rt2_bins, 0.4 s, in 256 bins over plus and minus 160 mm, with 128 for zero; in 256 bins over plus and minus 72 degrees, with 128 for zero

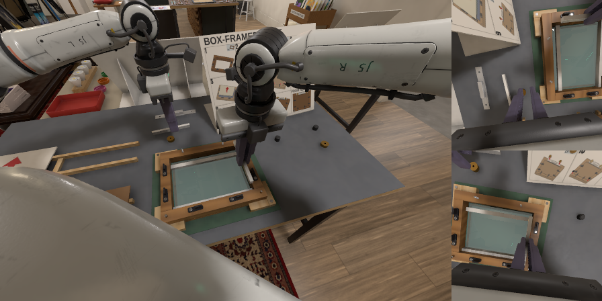R 397 109 69, 5 4 -100, 67 -74 0, 8. L 417 348 82, 0 0 -100, -73 -68 0, 19. Base. Camera 139 34 422, 58 28 -77, 44 -90 0

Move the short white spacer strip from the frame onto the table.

0 156 65 128 124 132 126 241 86 64 125 128 128 125 217 128 128 128
